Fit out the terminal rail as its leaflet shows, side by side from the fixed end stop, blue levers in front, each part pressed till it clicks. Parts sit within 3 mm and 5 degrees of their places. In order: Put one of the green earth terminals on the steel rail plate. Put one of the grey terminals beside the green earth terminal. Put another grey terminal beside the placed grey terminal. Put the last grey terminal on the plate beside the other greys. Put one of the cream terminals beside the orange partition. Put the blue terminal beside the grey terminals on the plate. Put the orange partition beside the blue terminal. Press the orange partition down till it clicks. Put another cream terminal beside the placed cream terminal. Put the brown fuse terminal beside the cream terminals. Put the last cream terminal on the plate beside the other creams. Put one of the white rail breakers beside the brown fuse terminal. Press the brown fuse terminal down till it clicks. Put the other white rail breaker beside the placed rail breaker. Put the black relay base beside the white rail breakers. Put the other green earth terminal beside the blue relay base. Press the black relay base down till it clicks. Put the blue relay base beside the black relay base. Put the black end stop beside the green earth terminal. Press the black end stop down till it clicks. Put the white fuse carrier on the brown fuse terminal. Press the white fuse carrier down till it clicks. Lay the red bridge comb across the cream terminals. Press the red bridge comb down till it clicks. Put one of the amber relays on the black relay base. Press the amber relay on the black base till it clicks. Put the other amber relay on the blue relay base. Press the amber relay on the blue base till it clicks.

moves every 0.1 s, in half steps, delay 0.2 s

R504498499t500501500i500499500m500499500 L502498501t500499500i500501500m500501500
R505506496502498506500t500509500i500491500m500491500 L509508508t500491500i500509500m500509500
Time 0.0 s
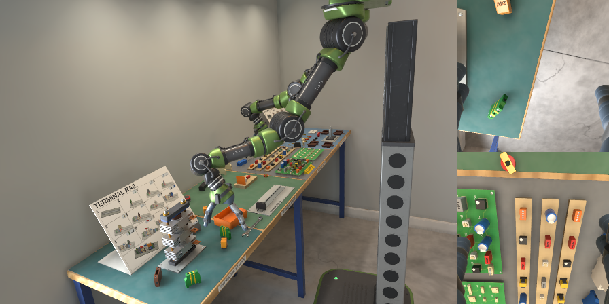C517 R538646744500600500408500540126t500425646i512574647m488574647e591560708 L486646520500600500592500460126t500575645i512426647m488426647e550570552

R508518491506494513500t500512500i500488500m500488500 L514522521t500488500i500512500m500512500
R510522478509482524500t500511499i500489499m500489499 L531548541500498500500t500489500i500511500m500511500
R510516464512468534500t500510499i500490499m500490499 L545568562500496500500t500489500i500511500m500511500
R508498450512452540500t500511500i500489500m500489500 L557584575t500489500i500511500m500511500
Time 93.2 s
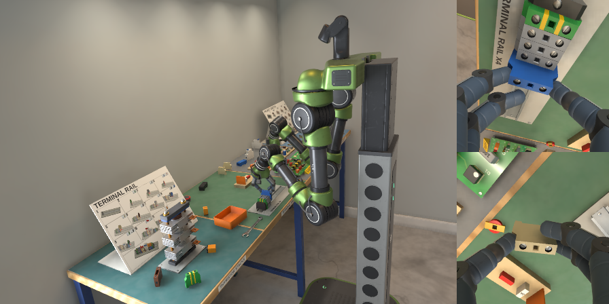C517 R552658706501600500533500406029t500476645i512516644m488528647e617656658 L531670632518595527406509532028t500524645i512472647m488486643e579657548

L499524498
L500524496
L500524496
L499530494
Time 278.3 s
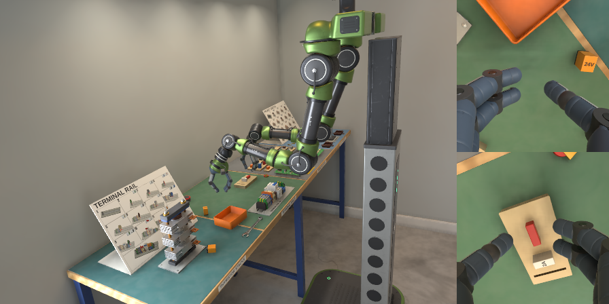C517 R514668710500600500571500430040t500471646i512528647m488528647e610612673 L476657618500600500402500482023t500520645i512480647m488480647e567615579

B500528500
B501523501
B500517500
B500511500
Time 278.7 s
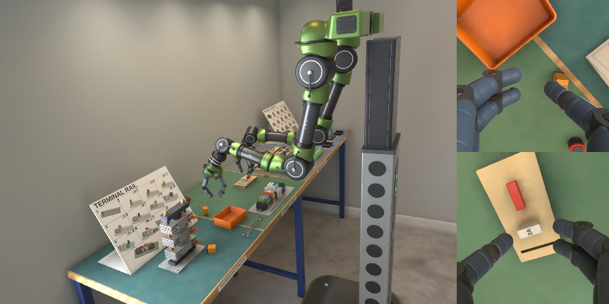C517 R508668700500600500571500430040t500471646i512528647m488528647e605612665 L471657609500600500402500482023t500520645i512480647m488480647e563615570

B500505500
hold
hold
hold
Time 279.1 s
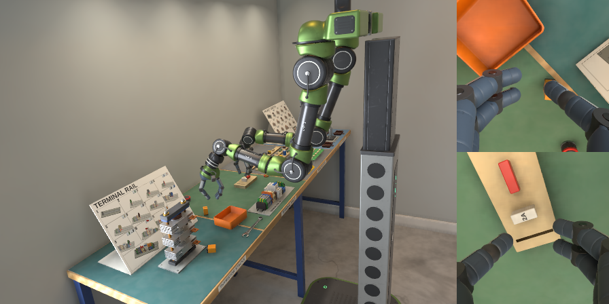C517 R506668696500600500571500430040t500471646i512528647m488528647e602612660 L468657605500600500402500482023t500520645i512480647m488480647e560615565

hold
hold
R496522506500502500500
R495544513t500501500i500499500
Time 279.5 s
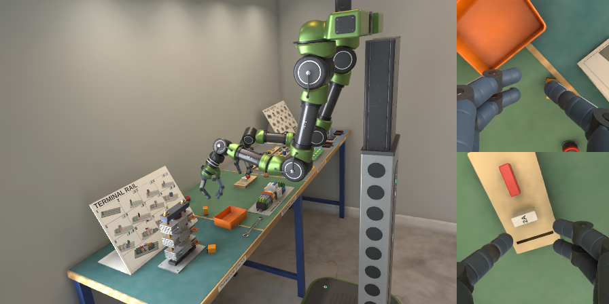C517 R506668697500600500571500430040t500471646i512528647m488528647e602612660 L469657606500600500402500482023t500520645i512480647m488480647e560615566

R495552515t500506498i500496499m500496499
R499542509500502500500t500504500i500496500m500497500
R501526502t500505500i500495500m500495500
R502514499t500504500i500495500
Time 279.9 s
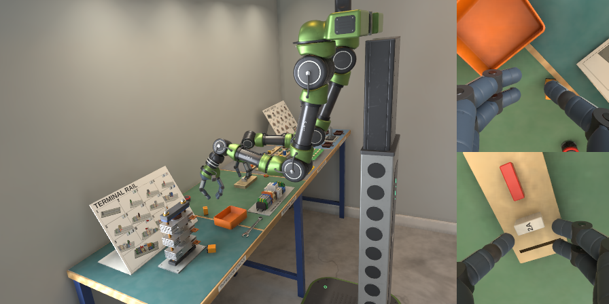C517 R505675699500600500570500429034t500475645i512526646m488526646e600612661 L469657606500600500402500482023t500520645i512480647m488480647e560615565

Rt500504500i500495500m500496500
R500502500t500501500i500499500m500499500
Rt500512496i500491497m500492498
R499500503t500522490i500483493m500484494
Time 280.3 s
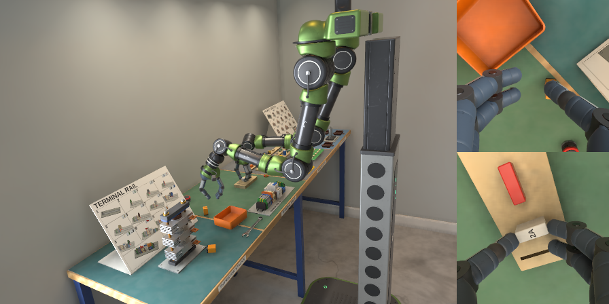C517 R505677699500600500570500429028t500477645i512522647m488522646e600611661 L469657605500600500402500482023t500520645i512480647m488480647e560615565

Rt500524489i500480493m500483494
Rt500520492i500478492
Rt500515495i500476492m500496500
Rt500511496i500479493m500501501
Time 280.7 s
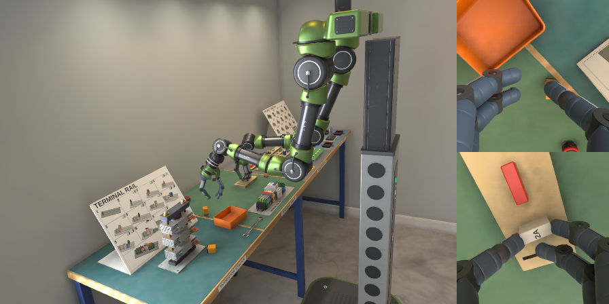C517 R505677699500600500570500429014t500485642i512526647m488506641e599611661 L469657606500600500402500482023t500520645i512480647m488480647e560615565

Rt500509497i500481494m500505502
Rt500506498i500484495m500506502
Rt500504499i500485496m500506502
Ri500486497m500505502
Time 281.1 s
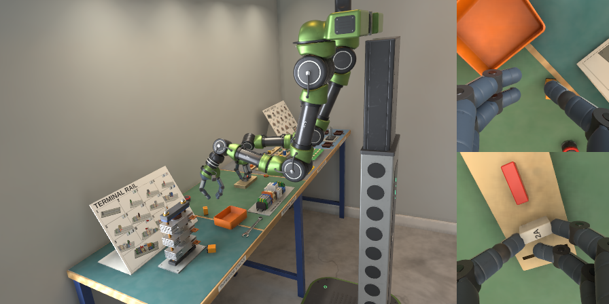C517 R505677699500600500570500429016t500483643i512525647m488508642e599611661 L469657606500600500402500482023t500520645i512480647m488480647e560615565

R502498499i500484495m500503501
R502492499t500507498
R503484501t500508498m500499500
R501474502
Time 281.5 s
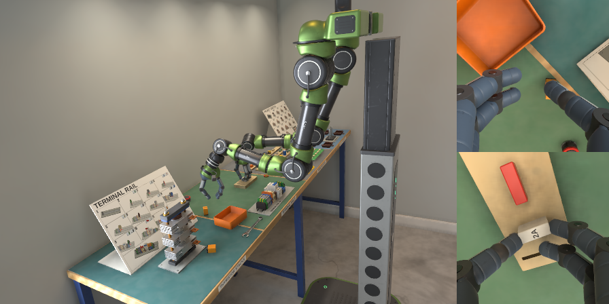C517 R505677699500600500570499429020t500481644i512524647m488513644e599611661 L469657605500600500402500482023t500520645i512480647m488480647e560615565

R500468500
R502468499
R506460489t500508498i500487497m500501500
R513442473502500499500t500507498i500488497
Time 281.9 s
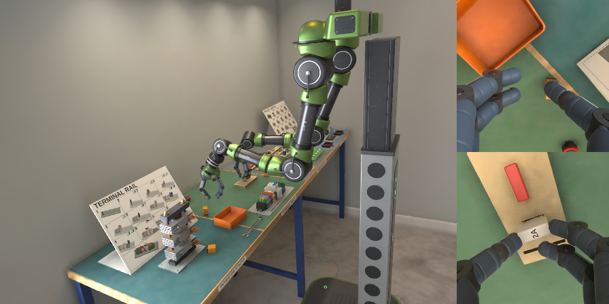C517 R505673699500600500570500429020t500481645i512523647m488512644e600611661 L469657606500600500402500482023t500520645i512480647m488480647e560615565

R524426443t500516494i500479493m500494498
R535418410499500498500t500528486i500469487m500485493
R545422382497500497500t500533481i500464483m500481490
R554430368496500495500t500531483i500462482m500486493
